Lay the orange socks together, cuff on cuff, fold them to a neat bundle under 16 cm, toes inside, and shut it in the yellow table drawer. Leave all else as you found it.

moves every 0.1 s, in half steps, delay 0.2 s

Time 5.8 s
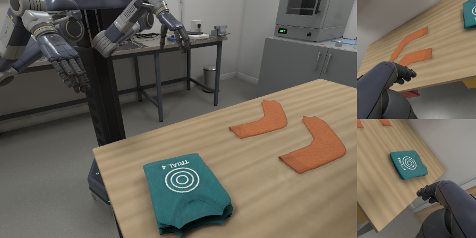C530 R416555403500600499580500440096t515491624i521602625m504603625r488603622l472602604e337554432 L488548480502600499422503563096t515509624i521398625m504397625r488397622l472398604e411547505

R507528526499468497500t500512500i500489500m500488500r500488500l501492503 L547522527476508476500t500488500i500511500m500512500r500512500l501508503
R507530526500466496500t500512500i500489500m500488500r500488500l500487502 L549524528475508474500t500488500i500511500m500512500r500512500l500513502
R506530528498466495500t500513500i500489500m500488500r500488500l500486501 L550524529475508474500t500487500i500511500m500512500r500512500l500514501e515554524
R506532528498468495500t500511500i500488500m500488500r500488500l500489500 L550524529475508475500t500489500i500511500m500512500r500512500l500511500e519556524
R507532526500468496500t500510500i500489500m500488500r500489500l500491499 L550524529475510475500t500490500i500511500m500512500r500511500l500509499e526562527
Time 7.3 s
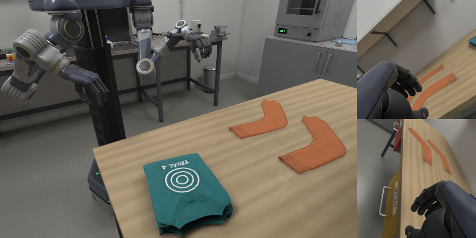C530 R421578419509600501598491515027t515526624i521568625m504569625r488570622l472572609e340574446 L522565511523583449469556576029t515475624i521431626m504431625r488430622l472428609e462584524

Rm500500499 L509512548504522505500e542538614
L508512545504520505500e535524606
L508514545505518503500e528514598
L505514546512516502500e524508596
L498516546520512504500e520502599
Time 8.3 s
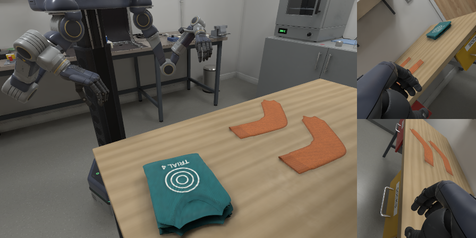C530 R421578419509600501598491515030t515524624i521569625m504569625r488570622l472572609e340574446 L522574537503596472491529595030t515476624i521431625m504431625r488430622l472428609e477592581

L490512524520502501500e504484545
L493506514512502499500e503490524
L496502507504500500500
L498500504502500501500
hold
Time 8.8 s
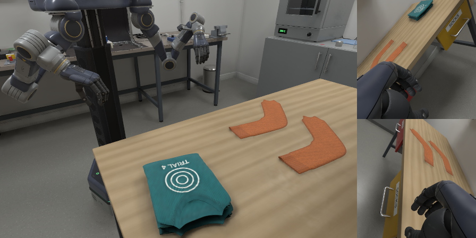C530 R421578419509600501598491515030t515524624i521569625m504569625r488570622l472572609e340574446 L520578545501600491492509599030t515476624i521431625m504431625r488430622l472428609e478589592

hold
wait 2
R496498503 L499498502
hold
hold
L497498501
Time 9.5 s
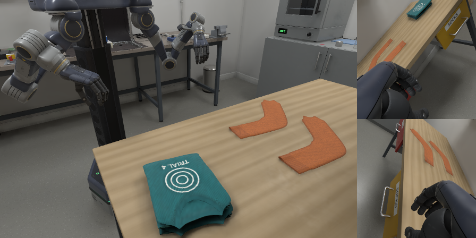C530 R421577419509600501598491515030t515524624i521569625m504569625r488570622l472572609e340574446 L520578545501600491492509599030t515476624i521431625m504431625r488430622l472428609e478589592

hold
E502500
E519502
E547506
E574510
E586512
E575510
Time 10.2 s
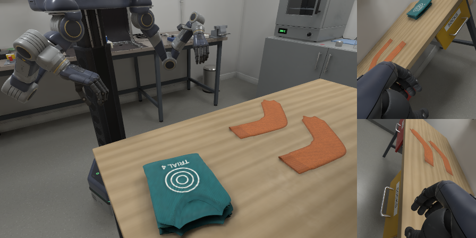C530 R421577419509600501598491515030t515524624i521569625m504569625r488570622l472572609e340574446 L520577545501600491492509599030t515476624i521431625m504431625r488430622l472428609e478589592

hold
hold
hold
hold
hold
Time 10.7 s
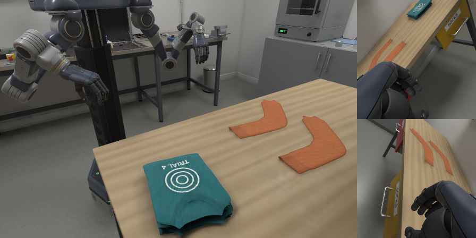C530 R421577419509600501598491515030t515524624i521569625m504569625r488570622l472572609e340574446 L520577545501600491492509599030t515476624i521431625m504431625r488430622l472428609e478589592

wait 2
B501500500
B506502499
B514505498
B523508496
B532510495
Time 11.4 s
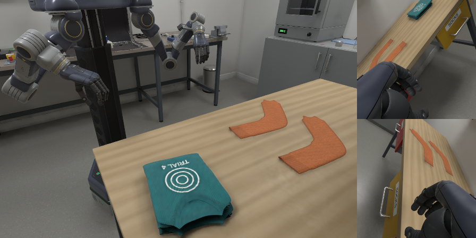C530 R421577419509600501598491515030t515524624i521569625m504569625r488570622l472572609e341574446 L521577544501600491492509599030t515476624i521431625m504431625r488430622l472428609e479589591

B540512494
B547514492
B552516491
B556518491
B560519491
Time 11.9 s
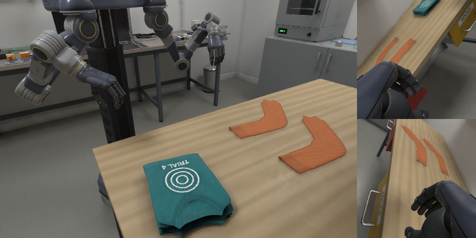C530 R442577409509600501599491512030t515524624i521569625m504569625r488570622l472572609e362574438 L544577532500600491495509599030t515476624i521431625m504431625r488430622l472428609e504589580

B562519490
B563519490
B562519490
B560519490
B557518490
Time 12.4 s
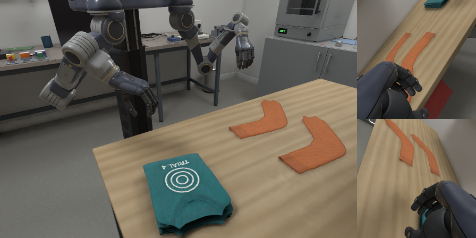C530 R467577396509600501599491509030t515524624i521569625m504569625r488570622l472572609e385574429 L574578515500600491498509600030t515476624i521431625m504431625r488430622l472428609e532589566

B552516491
B547514493
B540513494
B532511495
B524508496
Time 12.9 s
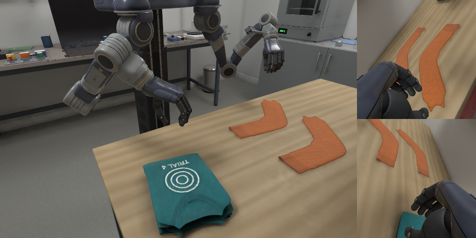C530 R492578382509600500599491506030t515524624i521569625m504569625r488570622l472572609e414574417 L603578497500600491501509600030t515476624i521431625m504431625r488430622l472428609e566589548

B516505497
hold
hold
hold
hold
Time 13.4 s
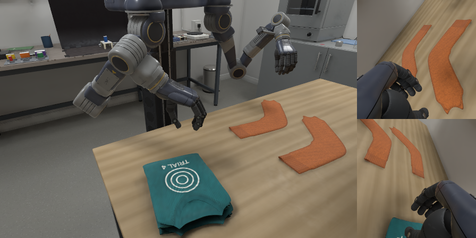C530 R498577379509600500600491505030t515524624i521569625m504569625r488570622l472572609e420574414 L610578493499600491502509600030t515476624i521431625m504431625r488430622l472428609e573589544

hold
hold
hold
hold
hold
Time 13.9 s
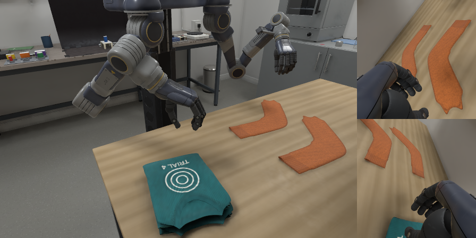C530 R498578379509600500599491505030t515524624i521569625m504569625r488570622l472572609e420574414 L610578493499600491502509600030t515476624i521431625m504431625r488430622l472428609e573589544

hold
R513502502 L503502492
R530506502500498500500 L507506482e506494506
R554510501500496503500 L513510468503500500500e513488516
R575514499500494503500 L517514455e520482520
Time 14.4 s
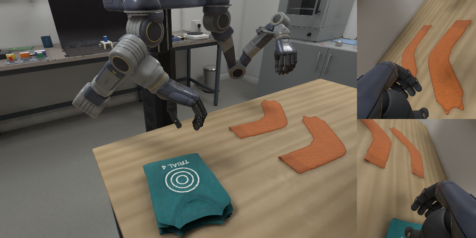C530 R500578379509600500599491505030t515524624i521569625m504569625r488570622l472572609e420574413 L610578492500600491502509600030t515476624i521431625m504431625r488430622l472428609e573589544

R589516500500492503500 L522516445e525478520
R595518500499492501500 L522518442501498499500e528478509
R596518501497494503500 L522518439503498500500
R596518501499494501500 L522518439503500500500
R596518498499492501500 L522518439501500499500
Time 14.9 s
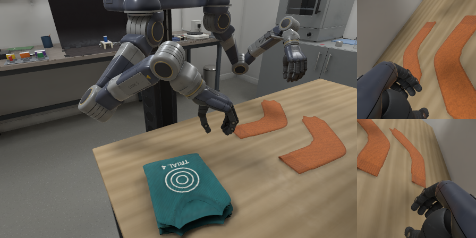C530 R524583378505600501599495512030t515524624i521569625m504569625r488570622l472572609e434571397 L616583476499600495502505600030t515476624i521431625m504431625r488430622l472428609e581583547

R596518498499492501500 L522518439501500499500
R596518501499492501500 L523518441501500499500
R595518500499494501500e578476465 L523518441501498499500
R595522500499494501500e580476473 L522522442501498499500
R593526498499494501500e582480481 L520526444501500499500
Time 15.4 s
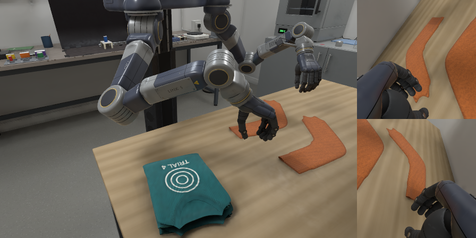C530 R551588378503600501598497519030t515524624i521569625m504569625r488570622l472572609e455566386 L623588459499600497501503600030t515476624i521431625m504431625r488430622l472428609e589580538

R591534498499494501500 L520534444501500499500
R586540500499494501500 L519540445501500499500
R581542499 L518542449501500499500
R572540499499498499500 L516538456
R552530499499498499500 L510528468
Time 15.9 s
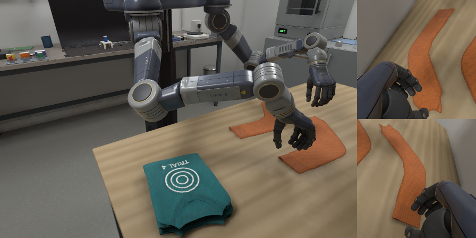C530 R574597378500600501597500524030t515524624i521569625m504569625r488570622l472572609e473562383 L628597445500600500502500600030t515476624i521431625m504431625r488430622l472428609e592577531

R531520500499498499500 L506518480501498499500
R513508499 L502508490
hold
R497498500500500500500
hold
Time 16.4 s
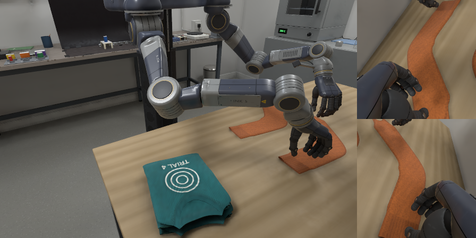C530 R584603377500600500597500526030t515524624i521569625m504569625r488570622l472572609e485561385 L631603439500600501501499600030t515476624i521431625m504431625r488430622l472428609e594576525

R499502501 L499500501
R497512500 L499512501497500500500
R496526501 L499524501
R496534501 L497534503
R499536501e503508506 L497536503
R499528501 L499526501
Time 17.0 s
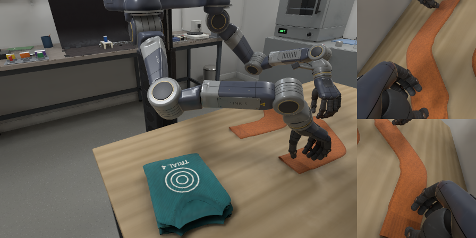C530 R584607377500600500597500526030t515524624i521569625m504569625r488570622l472572609e485563387 L631607439500600499501501600030t515476624i521431625m504431625r488430622l472428609e592579526

R497516500 L499516501
R496510501m500501501
Rr500498500l500497500
Rt501505500i500498500m500499500r500495500l500495500
Rt501510498i500495499m500498499 Lm500499500
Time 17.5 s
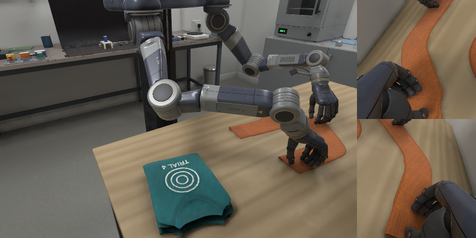C530 R584611377500600500597500526030t515525624i521569625m504569625r488570622l472572609e485564387 L631611439500600499501501600030t515475624i521431625m504431625r488430622l472428609e590580526

R499510501t501514497i500493499m500497499l500497500 Lt500496500i500504500m500504500r500504500l500504500
R500508503t501517495i500491498m500495499r500498500l500498500 L499506499t500495500i500505500m500505500r500505500l500505500
R503506503i500492498r500498500l500498500 L499506496i500505500r500505500l500505500
R503504503t501508498i500493499m500496500r500497500l500497500 L496506496t500495500i500505500m500505500r500505500l500505500
R501504504t501504499m500497500r500497500l500497500 L496506496t500495500i500505500m500505500r500505500l500505500
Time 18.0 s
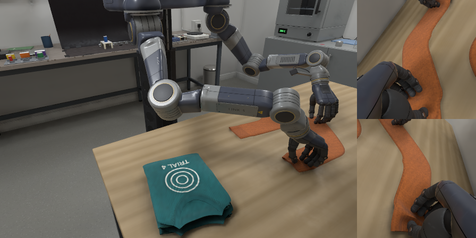C530 R584611377501600500597499526012t516537621i521564624m504566624r488565622l472567609e485564387 L631611439500600499501501600025t515474624i521433625m504434625r488433622l472431609e591580525

R501504504t501504499i500496499r500497500l500497500 L496506496t500495500i500505500m500505500r500505500l500505500
R501504504t501506499i500495499m500497500r500497500l500497500 L496506496t500495500i500505500m500505500r500505500l500506500
R504504504 L496504496t501495500i500505500m500505500r500505500l500506500
R504504504t501507498i499495499m500498500r500498500l500498500 L496506496t501495500i500505500m500505500r500505500l500506500
R504504504t501508497i499494499m500497500r500497500l500497500 L497506497t501494500i500505500m500505500r500505500l500506500
